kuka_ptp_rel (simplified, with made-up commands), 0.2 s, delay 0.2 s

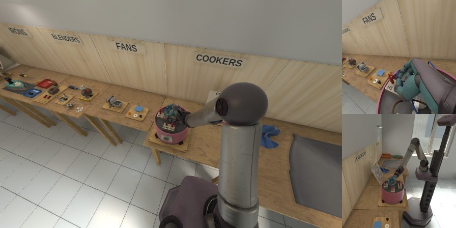R joints -35 39 4 112 -37 -37 81, 428 449 197, -21 78 -59, 95 30 6, 0, tips 19 38 105, 19 51 107, 7 45 63, -11 42 56, -22 42 51. Torso joints 696. Base. Camera 9 189 795, 56 28 -78, 45 -89 0

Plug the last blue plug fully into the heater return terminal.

PTP_REL {A1 -0.12, A2 0.40, A3 -0.10, A4 0.11, A5 0.41, A6 -0.42, A7 -0.47}
